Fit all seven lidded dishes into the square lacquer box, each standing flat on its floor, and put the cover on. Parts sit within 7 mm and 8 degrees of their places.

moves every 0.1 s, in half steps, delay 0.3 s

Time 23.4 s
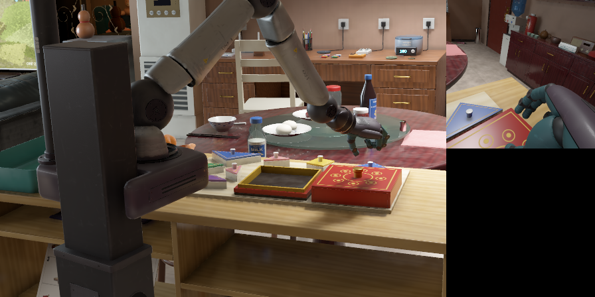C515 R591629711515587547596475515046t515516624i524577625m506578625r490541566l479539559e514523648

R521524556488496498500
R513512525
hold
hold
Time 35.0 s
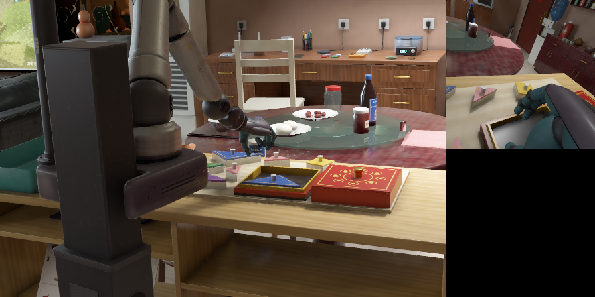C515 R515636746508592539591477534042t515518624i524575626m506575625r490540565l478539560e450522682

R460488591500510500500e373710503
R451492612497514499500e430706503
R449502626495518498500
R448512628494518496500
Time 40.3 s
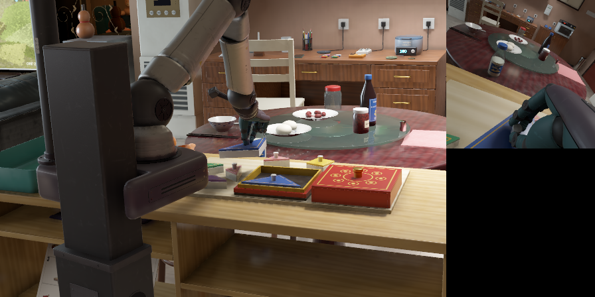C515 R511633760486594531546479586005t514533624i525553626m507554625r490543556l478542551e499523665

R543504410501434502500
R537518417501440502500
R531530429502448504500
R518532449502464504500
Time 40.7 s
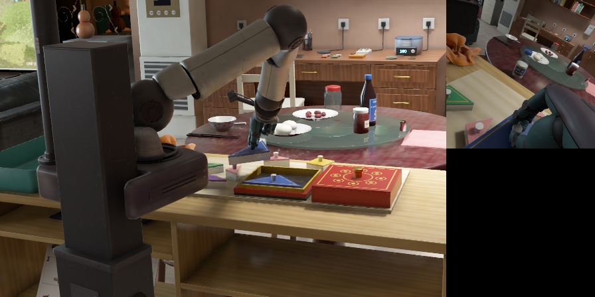C515 R515632747476594523512479597005t515533624i525553626m507554625r490543556l478542551e529539637

R507526469502478504500
R500516485
R498508494
Rt504512496
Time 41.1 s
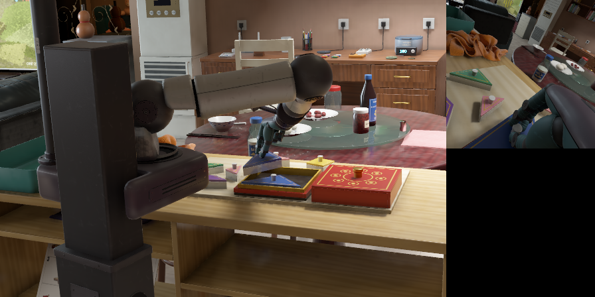C515 R520636736470594517486478597005t515533624i525553626m507554625r490543556l478542551e539564618

hold
hold
hold
hold
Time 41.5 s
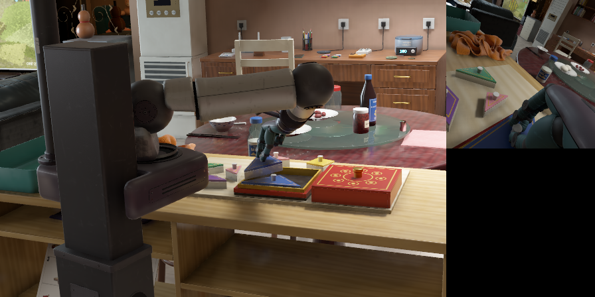C515 R520638735469594516484478596005t515533624i525553626m507554625r490543556l478542551e540569617

hold
R497498499
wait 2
R496498500497498503500
R496500502495496513500
R497504503493496518500
R499508503
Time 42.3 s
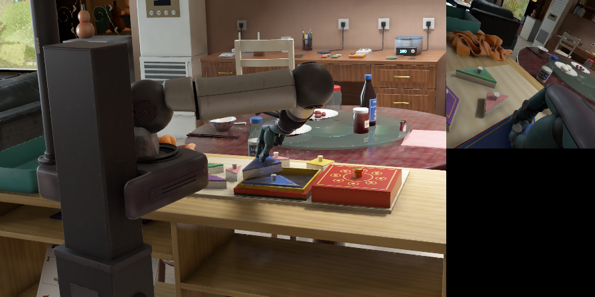C515 R519638735469594516484478596005t516533624i525553626m507554625r490543556l478542551e540569617

R498510501
R497510499
R499510498
R499512498
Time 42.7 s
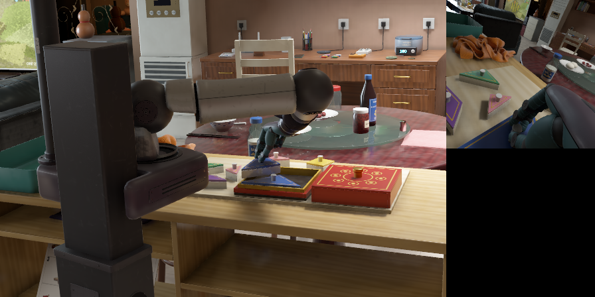C515 R519639735461591513484480597005t516533624i525553626m507554625r490543556l478542551e540572619

R499512498
R497512497t502512496m499497498
R497510497
R496510495
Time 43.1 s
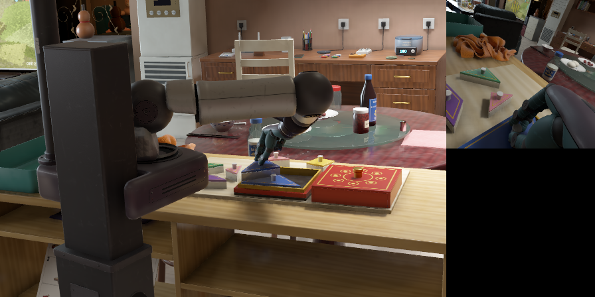C515 R519641735461591512484480597005t516533624i525553626m507554625r490543556l478542551e540574619

R496510495
R496510495
R496510495
R496510495
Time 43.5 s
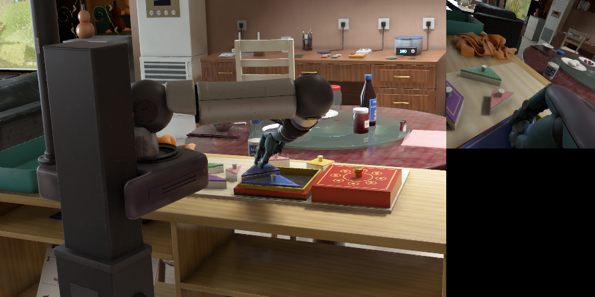C515 R518644735461591512484480597005t515533624i525553626m506554625r490543556l478542551e540575619

R497510497
R497510497
R497508499
hold
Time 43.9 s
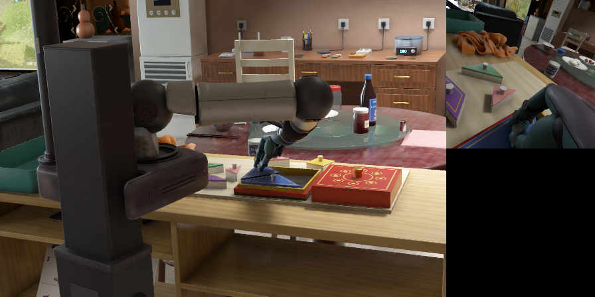C515 R518646734461591512484480597005t515533624i525553626m506554625r490543556l478542551e540576619

R499500498
hold
hold
Rt501507498i498495498m500499499
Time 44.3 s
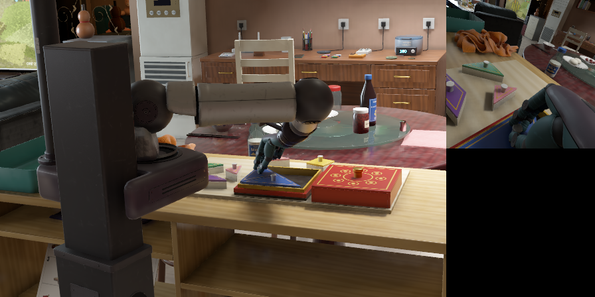C515 R518647734461591512484480597005t515533624i525553626m506554625r490543556l478542551e540577619

R499494498t500501500i500499500m500499500
R499492498t500498500i500502500m500502500
R497488499t500496500i500505500m500504500
R497484499t500492500i500511499m500511500r500499502l500499501
R496478500t501482499i500519499m500517499r500499504l500499504
R490462506500502500500t500487500i499516499m500516500l500499503
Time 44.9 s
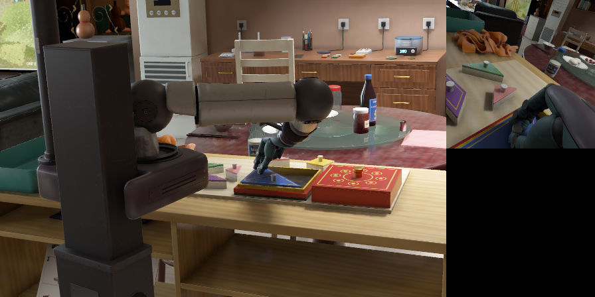C515 R518647734461591512484480597010t515531624i525555627m506556625r490543556l478542551e540577619

R478446516499506498500t500496500r500499506l501499505e498454505
R452442535500516496500
R424452556501524493500r500499505l500500503
R398472573501532493500r500500502l500500502
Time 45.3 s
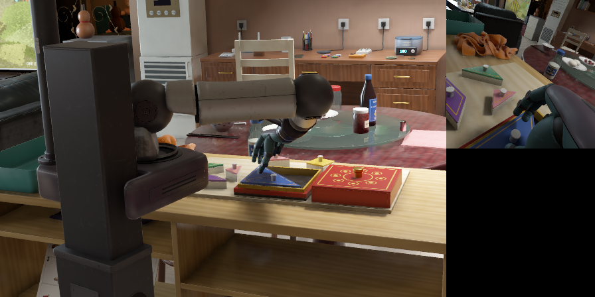C515 R517643735461591513484480597043t515516624i524573625m506573625r490542560l478540554e540575619

R383488584502536490500r500500502
R379498588502538490500l501499501
R380500587502538490500
R391502583502536490500l500500501
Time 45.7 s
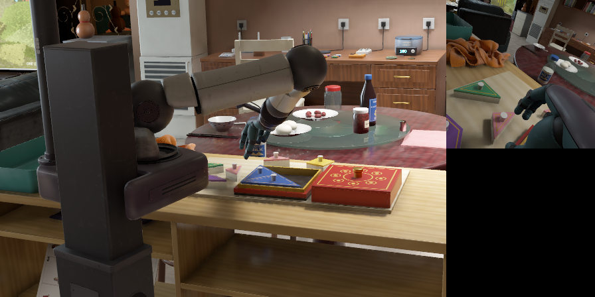C515 R506636744466592517497480598042t515518624i524575625m506575625r490540565l478540558e538561626

R405504574502534490500e310402658
R431504557502526490500e348442614
R455504536e396472572
R479504517502508495500e442488537
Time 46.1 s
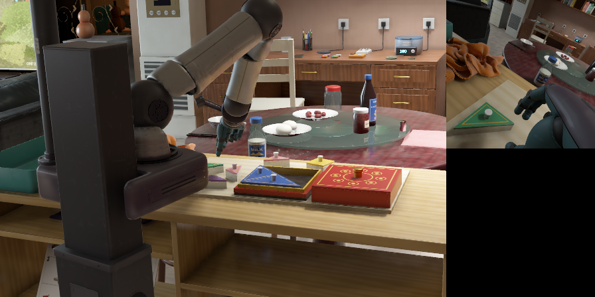C515 R487637759474594523515480597042t515518624i524575625m506575625r490540566l479539560e517535656

hold
hold
hold
hold
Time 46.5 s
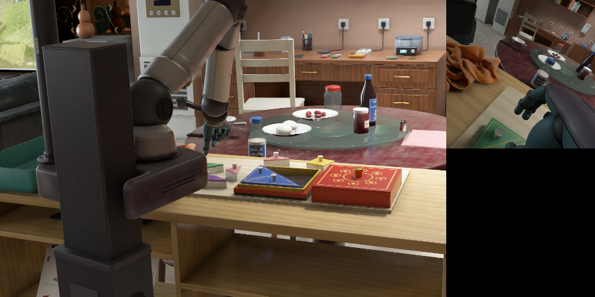C515 R480638765480594527524478595042t515518624i524575625m506575625r490540566l478539560e497527670

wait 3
R500500496
hold
hold
R501498497
hold
hold
R492508501t500505500i500495500m501496500
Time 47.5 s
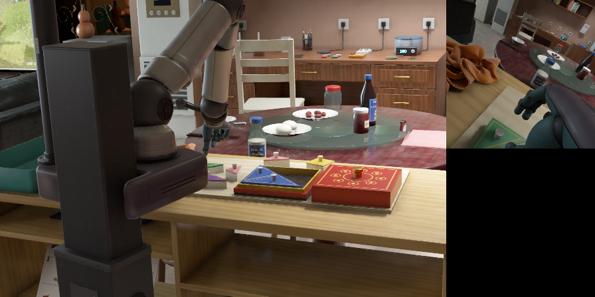C515 R480639765480594527524478595042t515518624i524575625m506575625r490540566l478539560e496527671

R485520506
R478534509t500505500i500495500m500496500
R479542511t500504500i500496500m500496500
R482542508t500504500i500496500m500496500
R489538505t500504500i500495500m500496500
R494526500t500504500i500495500m500496500
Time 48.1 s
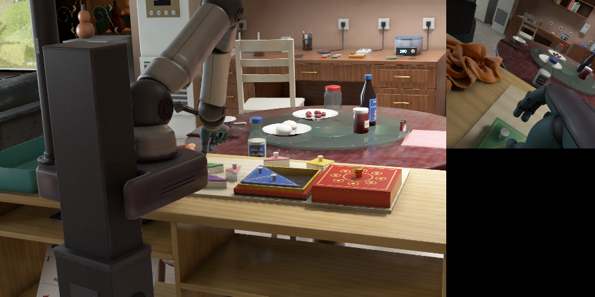C515 R478642767480594527524478595032t515523624i524570625m506571625r490540566l478539560e495529674

R497518499t500504500i500495500m500496500
Rt500504500i500495500m500496500
R499504498t500504500i500495500m500496500
R499502498t500504500i500495500m500496500
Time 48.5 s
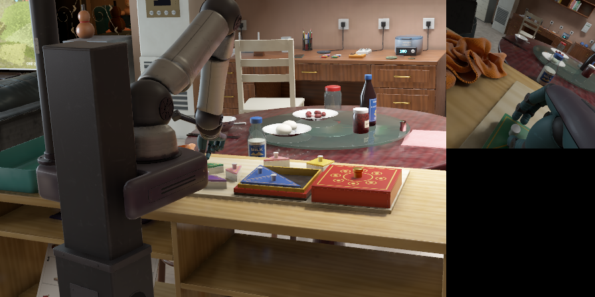C515 R476648768480594527524478595021t515528624i524564625m506566625r490540566l478539560e494534678

Rt499504500i500495500m500496500
Rt499504500i500499500m500496500
Rt500499500m500496500
Rt500501499i499498499m500501500
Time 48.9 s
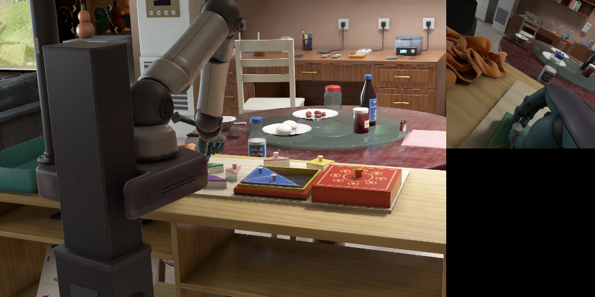C515 R475649768480594527524478595011t516533624i524558626m506560625r490540566l478539560e494535678

Rt500505498i499494498m500499499r500500499l500500499
Rt500510497i499493498m500497498r500500497l500500497
Rt501513497i499492498m500495498l501500497
R503494497t501512497r500500497
R503488497500502500500r499500497l501501498
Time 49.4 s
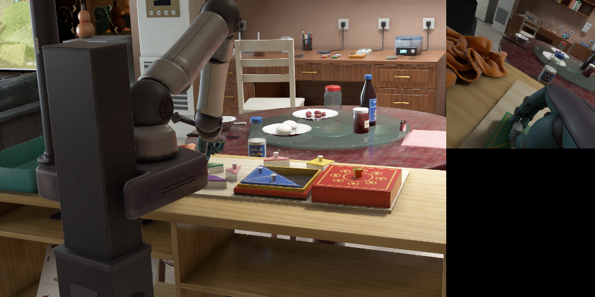C515 R475649768480594527524478595008t515534624i524557626m506558625r490540566l478539559e494535678

R512470493500508500500m499495498l501500498
R525442487500516500500r500500497l500500498
R550422475500532500500t501509497m500496498l500500498
R578414463500548500500t501507498i498494498m500497499r500501497l500500498
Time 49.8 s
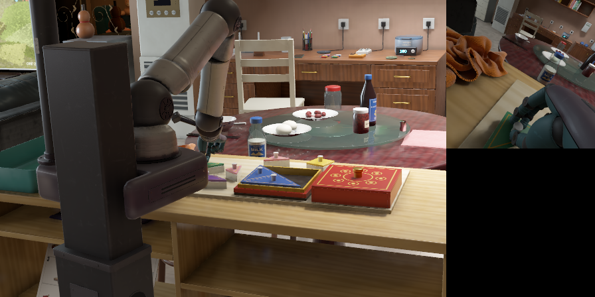C515 R476649768480594527524478595006t515536624i525557626m507558625r490540562l479540556e494535678

R602426453500562500500t501509497l500501498
R616448447500572500500t502510496m500496498r500501498l500501498
R622472444500576500500t502511497i498493498r500501498
R626486443500578500500i498493497l500501499
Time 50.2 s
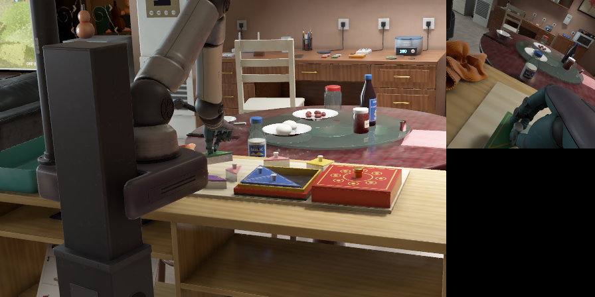C515 R484638764485594530541478589006t515536624i524556626m506558625r490541559l479540553e487524675

R626494445501578497500r499501499l500501499e419500525
R626496443499578498500r499501499
R624498444499578498500
R621496447499576498500
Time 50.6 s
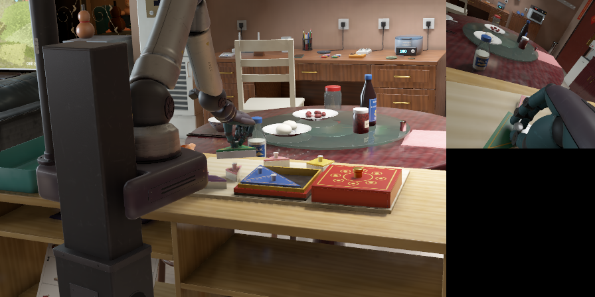C515 R504633756498594533573479565006t515536624i524556626m506557624r490542556l478541551e474517674

R620498450501576497500e466536534
R622502449501576497500
R619512448500574500500
R611524449498570501500
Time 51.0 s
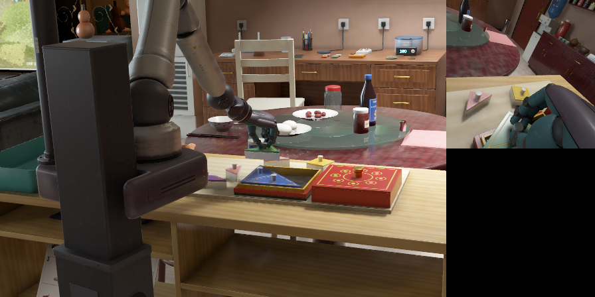C515 R524633747512594531593478529006t515536624i524556626m506557624r490542556l478542551e462519679

R590530456499558503500
R562526467498542501500
R537516480500526500500
hold
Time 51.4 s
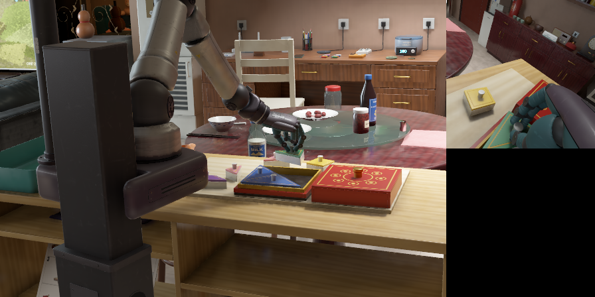C515 R543635739524594524597478490006t515536624i524556626m506557624r490542556l478542551e466525682

hold
hold
hold
hold
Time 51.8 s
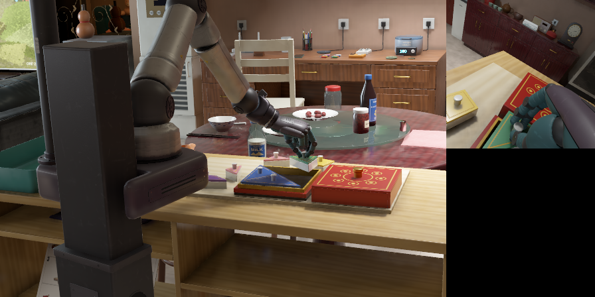C515 R549638736527594520595478476006t515536624i524556625m506557624r490542556l478542551e473529684

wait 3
R501498497503498501500
R501500497506496504500
R501502497510494504500
R499504498513492505500
R498506496511492506500
R497508497e493504505
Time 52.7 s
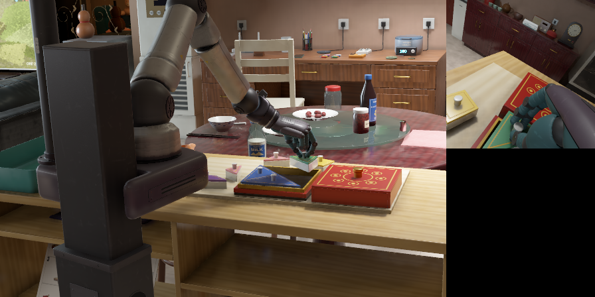C515 R550638736526594521595479476006t515536624i524556625m506557624r490542556l478542551e473529684

R499510498
R499512498
R499512498
R500512496
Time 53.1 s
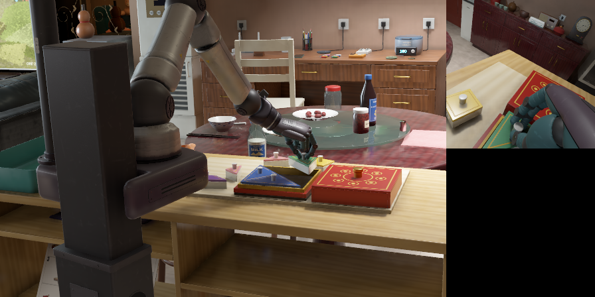C515 R549639736522594527596483479006t515536624i524556625m506557624r490542556l478542551e472529684

R501510497
R504510498
R506510500
R506512500
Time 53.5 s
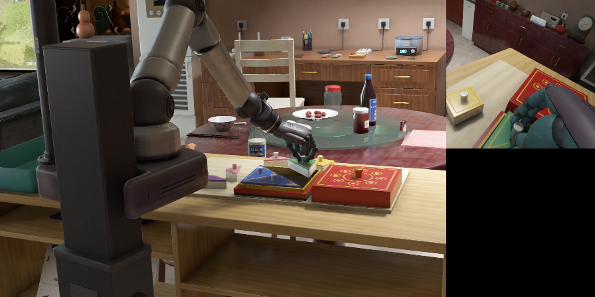C515 R549642737522594528596484479006t515536624i524556625m506557624r490542556l478542551e472530685

R506512500t503511496r500501500
R506512500
R506510500
R506510500
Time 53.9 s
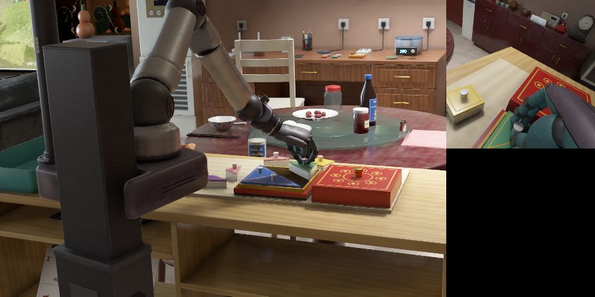C515 R550644737522594528596484479006t515536624i524556625m506557624r490542556l478542551e472532686

R506510500
R504510498
R502508499
hold
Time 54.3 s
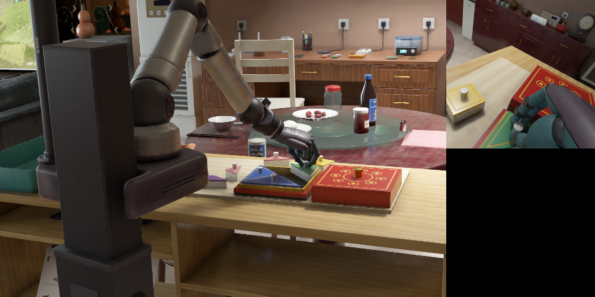C515 R551646737522594528596484479006t516536624i524557626m506557624r490543556l478542551e473534687

hold
hold
R501496497t502509497i499494498m500497499
R501494497t501503499i500498499m500499500
